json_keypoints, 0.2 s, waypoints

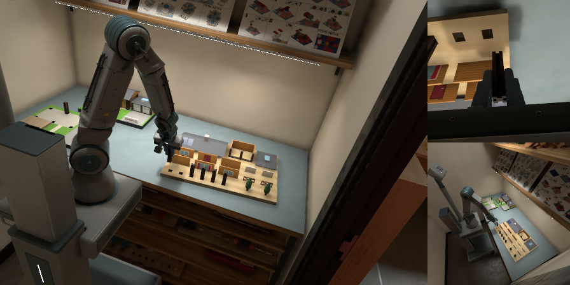R 374 -147 100, 37 4 -93, -9 100 1, 15. Base. Camera -572 -520 854, 82 17 -55, 29 -94 15
{"arm": {"points": [330.2, -151.8, 211.7, 375.9, -165.0, 100.2, 372.9, -129.6, 100.4]}, "base": [0.0, 0.0, 0.000]}

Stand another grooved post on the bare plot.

{"arm": {"points": [366.4, -91.5, 217.9, 412.3, -97.0, 106.7, 410.4, -77.0, 106.7]}, "base": [-0.1, 0.0, 0.000]}
